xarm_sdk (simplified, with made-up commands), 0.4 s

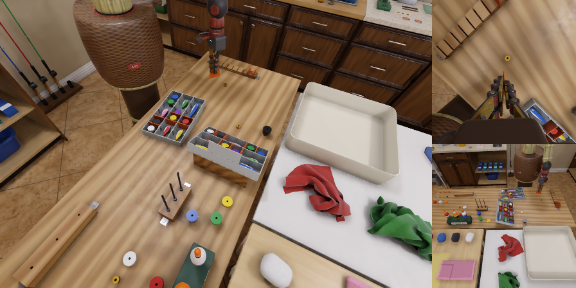R 343 358 105, 0 1 -100, 100 2 0, 2. Base. Camera 1139 -46 707, -52 29 -81, 43 90 5
arm.set_servo_cartesian([343.1, 357.5, 105.5, -179.9, -0.4, 91.4])
arm.set_gripper_position(13)
base.move(0.0, 0.0, 0.0)

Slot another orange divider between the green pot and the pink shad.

arm.set_servo_cartesian([369.3, 254.4, 105.7, -179.8, 0.3, 68.5])
arm.set_gripper_position(0)
base.move(-0.1, 0.0, 0.0)
